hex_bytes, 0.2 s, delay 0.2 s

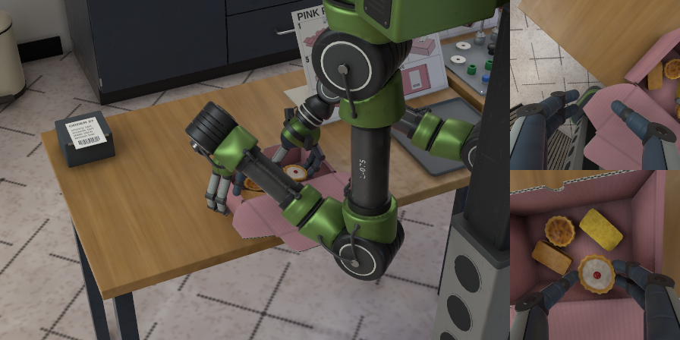R 74 1132 1437, -9 99 7, 91 6 40, 45, tips 0 -31 145, 12 32 147, -12 32 146. L -68 1050 1248, -6 100 3, 49 0 87, 45, tips 0 32 145, 12 -30 146, -12 -30 146. Base. Camera 2009, -1 62 79, 100 1 0

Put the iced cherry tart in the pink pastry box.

7EC80F8B1800800800C25800800800800800800800800800800800800800800800A4C800800800800800800800800800800800800
